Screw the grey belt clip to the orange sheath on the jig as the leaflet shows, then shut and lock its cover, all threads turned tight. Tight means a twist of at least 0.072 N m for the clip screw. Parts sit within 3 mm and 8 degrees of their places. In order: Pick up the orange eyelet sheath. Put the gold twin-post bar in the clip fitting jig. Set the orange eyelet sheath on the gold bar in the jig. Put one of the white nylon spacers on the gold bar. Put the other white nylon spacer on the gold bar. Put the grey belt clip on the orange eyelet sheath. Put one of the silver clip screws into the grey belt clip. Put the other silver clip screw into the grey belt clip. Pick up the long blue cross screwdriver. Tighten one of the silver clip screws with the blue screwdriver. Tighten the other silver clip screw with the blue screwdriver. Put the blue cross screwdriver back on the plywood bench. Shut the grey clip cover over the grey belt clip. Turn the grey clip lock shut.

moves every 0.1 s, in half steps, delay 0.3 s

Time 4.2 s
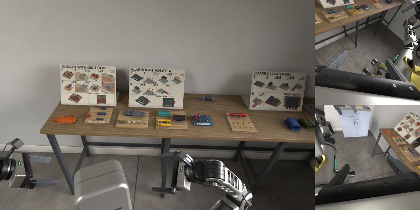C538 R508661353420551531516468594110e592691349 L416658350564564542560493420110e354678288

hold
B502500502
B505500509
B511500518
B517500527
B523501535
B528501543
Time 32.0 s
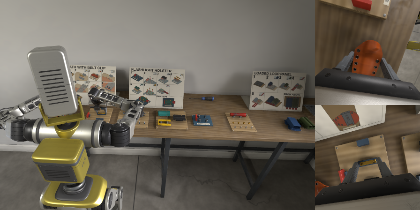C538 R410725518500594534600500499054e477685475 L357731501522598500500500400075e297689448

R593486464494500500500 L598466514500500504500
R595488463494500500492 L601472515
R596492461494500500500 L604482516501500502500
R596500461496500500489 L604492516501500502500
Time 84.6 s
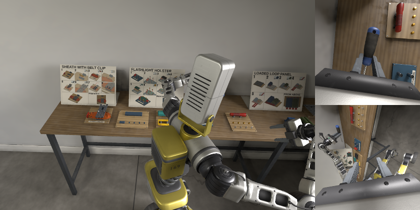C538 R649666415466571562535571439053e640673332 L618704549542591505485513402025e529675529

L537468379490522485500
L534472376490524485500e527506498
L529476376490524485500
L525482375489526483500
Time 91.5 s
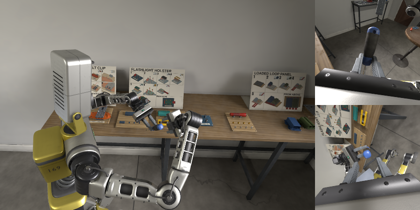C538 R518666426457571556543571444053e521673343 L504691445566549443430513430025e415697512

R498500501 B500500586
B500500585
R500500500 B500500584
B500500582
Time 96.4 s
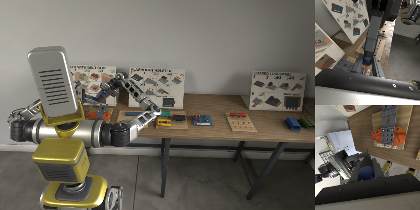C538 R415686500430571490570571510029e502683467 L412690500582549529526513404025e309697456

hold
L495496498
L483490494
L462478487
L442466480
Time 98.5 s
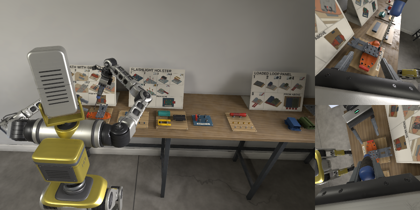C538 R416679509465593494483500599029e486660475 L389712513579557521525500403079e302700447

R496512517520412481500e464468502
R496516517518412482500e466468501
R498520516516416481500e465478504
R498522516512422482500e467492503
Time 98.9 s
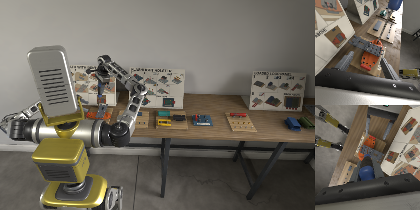C538 R415680513481598496428489568029e479652476 L389713513579557521526500403079e302700447

R496518512507438484500e470494501
R499512509504458490500e482486499
R500504504502476495500e492484497
hold
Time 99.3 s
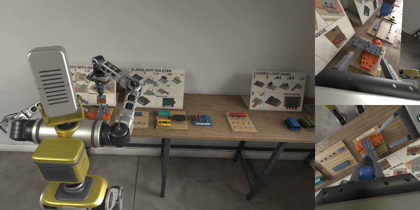C538 R415684516496600499401496515029e472649476 L389713513579557521526500403079e302700447

R500500500
hold
hold
R503506501
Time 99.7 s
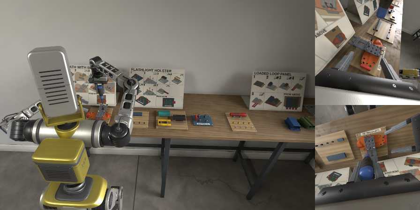C538 R414685517500600500400500500029e471647476 L389712513579557521526500403079e302700447

R503510501
R501512502
R500510500
R500510500
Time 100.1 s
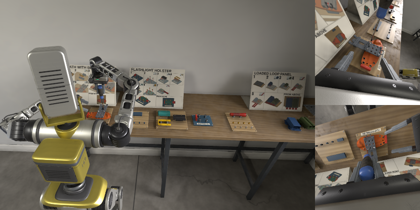C538 R415686517500600500400500500029e472648476 L389713513579557521526500403079e302700447

R500508500
R500508500
R500508500
hold
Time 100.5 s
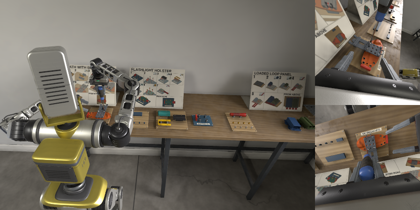C538 R415688517500600500400500500029e472648476 L389713513579557521526500403079e302700447

hold
R501506502499546498500
R500506500499592498500
R502506499500612500500
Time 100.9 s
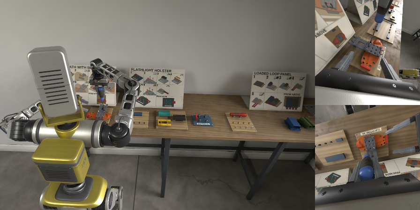C538 R415689517499600500400499500029e472649476 L389712513579557521526500403079e302700447

R502504499500614500500
R502504499500616500500
R500504500499616498500
R499504498499616498500
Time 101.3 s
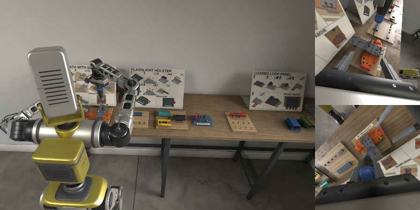C538 R415689517500600500413500550029e472648476 L389713513579557521526500403079e302700447

R501504497500616500500
R501504497500614500500
R499504498500614500500
R498504501497614499500
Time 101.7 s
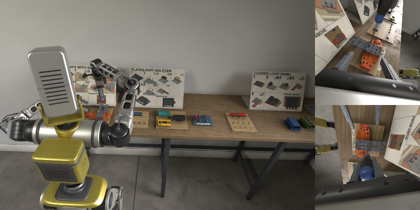C538 R415689517500600500490500600029e473647476 L389713513579557521526500403079e302700447

R500504500498616501500e497486497
R499504498500616500500
R499504498500614500500
R500504500498614501500
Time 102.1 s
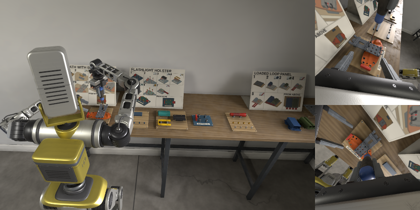C538 R415689517500600500567500574029e473645475 L389713513579557521526500403079e302700447

R498504501498616501500
R500504500498616501500
R496504500499614498500
R497504499500614500500
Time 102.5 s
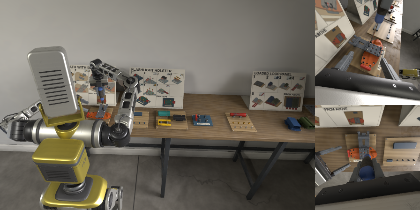C538 R415689517500600501599500511029e473643474 L389712513579557521526500403079e302700447

R499504503498614501500
R501504502499616503500
R498504501500612500500
R498504501500592500500
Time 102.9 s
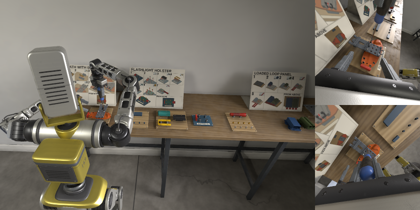C538 R414689517500600501567500426029e472640474 L389712513579557521526500403079e302700447

R498502501500568500500
R498496501500538500500
R498488501500510500500
R498486501500480500500
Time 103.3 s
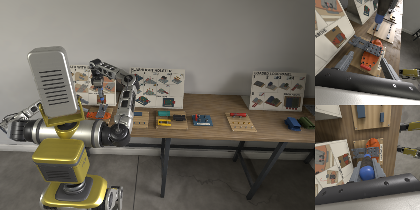C538 R414689517500600500507500400029e471638473 L389712513579557521526500403079e302700447

R497492499500452500500
R499500498500420500500
R502502499500398500500
R502500499500388500500
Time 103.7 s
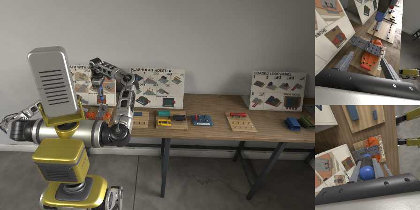C538 R414687517500600500501500400029e470638473 L389713513579557521526500403079e302700447

R501500497500386500500
R499498498500386500500
R499498498500388500500
R502500499500388500500
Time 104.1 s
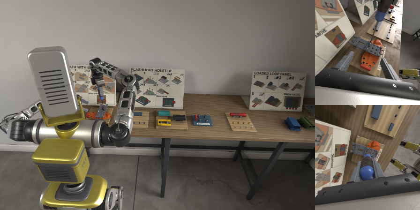C538 R414688517500600500560500420029e471640474 L389712513579557521526500403079e302700447

R502500499500386500500e502506504
R503500501500386500500
R500500500500386500500
R502500499500386500500
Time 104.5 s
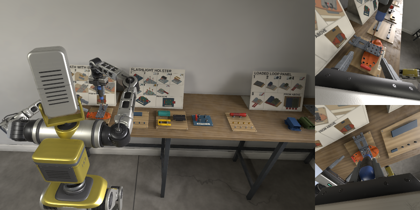C538 R414687517500600500600500501029e472643474 L389713513579557521526500403079e302700447

R501500502500386500500
R501500502500386500500
R502500499500386500500
R501500502500386500500
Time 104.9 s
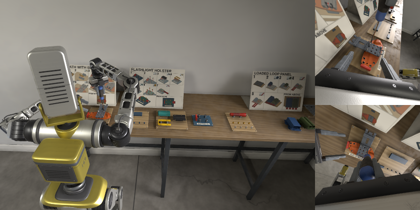C538 R414688517500600500573500568029e472644475 L389713513579557521526500403079e302699447

R501500502500386500500
R501500502500386500500
R501500497502386499500
R500498500500386500500
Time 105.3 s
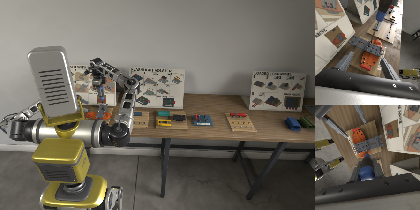C538 R415688517500600500499500600029e472646476 L389713513579557521526500403079e302699447

R499498503500386500500
R497500503499386498500
R496502502499394498500
R499504498500432500500
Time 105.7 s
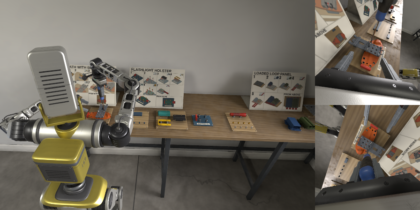C538 R415687517500600500425500566029e472648476 L389713513579557521526500403079e302699447

R500510500500474500500
R501512502
R500510500500500500500
hold
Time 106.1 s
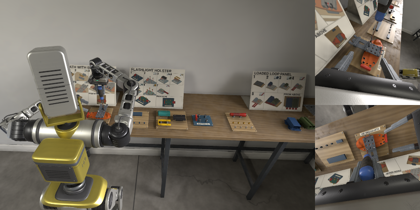C538 R415688518500600500400500501029e472649476 L389713513579557521526500403079e302699447

hold
hold
R500506500500546500500
R502506499500594500500
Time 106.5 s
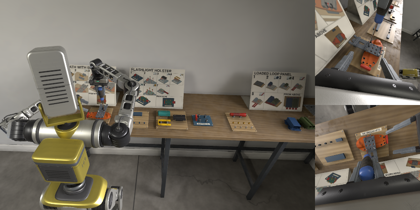C538 R415689517500600500400500500029e472650477 L389712513579557521526500403079e302699447

R502504499500614500500e504492498
R502504499500614500500
R501506497500616500500
R501504497500616500500
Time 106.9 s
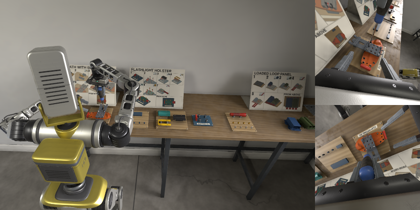C538 R415689517500600500405500532029e472650476 L389712513579557521526500403079e302699447

R499504498500616500500
R499504498500616500500
R500504500498616501500
R500504500498616501500e498486496
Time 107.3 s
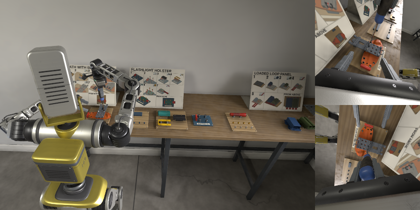C538 R415689517500600501469499595029e473648476 L389713513579557521526500403079e302699447

R500504500498616501500
R496504500499614498500
R499504498500614500500
R497504499500616500500
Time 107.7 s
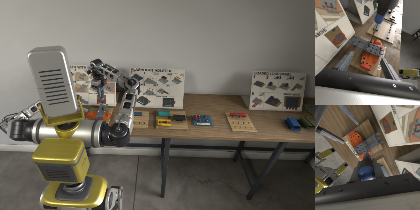C538 R415689517500600500541500591029e473646475 L389713513579557521526500403079e302699447

R499504503498616501500
R498504501498616501500
R497504499500616500500
R498504501500616500500
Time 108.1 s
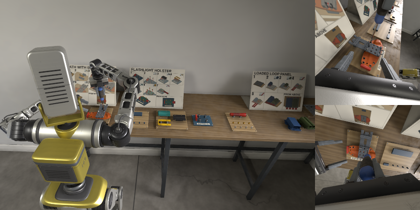C538 R414689517500600501598500521029e472643475 L389712513579557521526500403079e302699447

R496504502500616500500
R500504500501614502500
R500504500501614502500
R502504504499612503500
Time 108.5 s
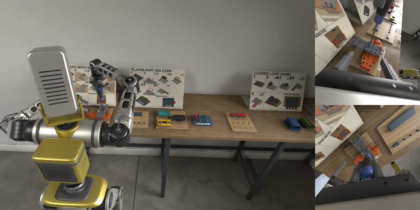C538 R414689517500600500587500450029e471642474 L389712513579557521526500403079e302699447

R498504501500594500500
R498502501500570500500
R498496501500538500500
R500490500501510502500
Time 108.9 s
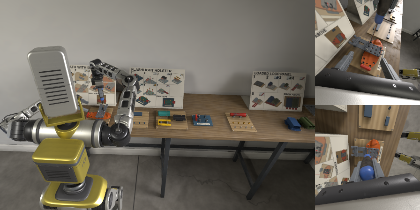C538 R414689517500600500522500403029e471640474 L389712513579557521526500403079e302699447

R500490500501478502500
R500494500500450500500
R500498500500422500500
R499500498500400500500
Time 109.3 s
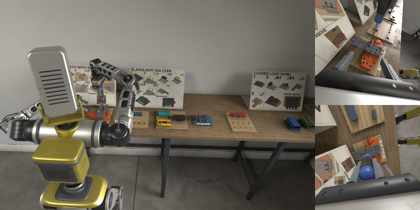C538 R414688517500600500493500400029e471638473 L389713513579557521526500403079e302699447

R501500497500388500500
R500500500500386500500
R500500500500386500500
R501500497502386499500
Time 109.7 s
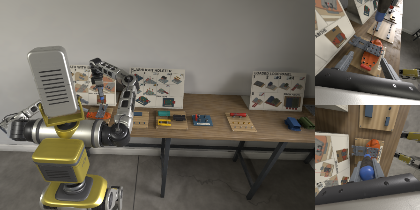C538 R414688517500600500542500409029e471640474 L389713513579557521526500403079e302699447

R500498496502386499500
R502500499500386500500
R498500501499386498500
R503500501500388500500
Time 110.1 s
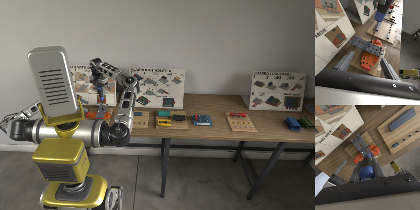C538 R414688517500600500596500471029e472643475 L389713513579557521526500403079e302699447

R500500500500386500500
R502500499500386500500
R500500500500386500500
R502500499500386500500e501502502
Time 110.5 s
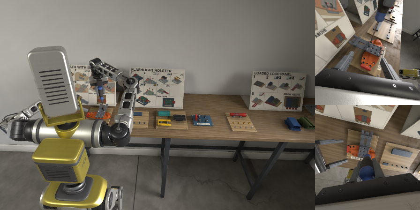C538 R414688517500600500586500551029e472645475 L389713513579557521526500403079e302699447

R503500501500386500500
R501498502500386500500
R501500502500386500500
R501500502500386500500
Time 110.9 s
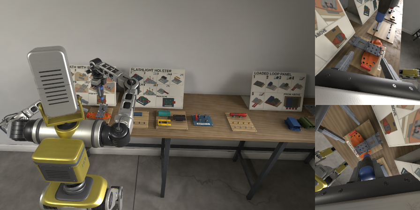C538 R415688517500600500509500600029e473646476 L389712513579557521526500403079e302699447

R501500502500386500500
R501498502500386500500
R496500502499386498500
R496500502499394498500
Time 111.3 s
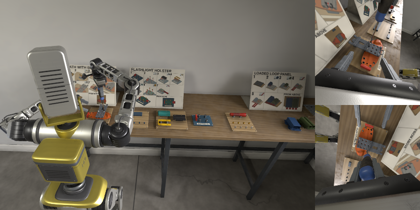C538 R415688517500600500440500580029e472648476 L389713513579557521526500403079e302699447

R500504500500432500500
R502508499
R500510500500496500500 L500500500
R498510501
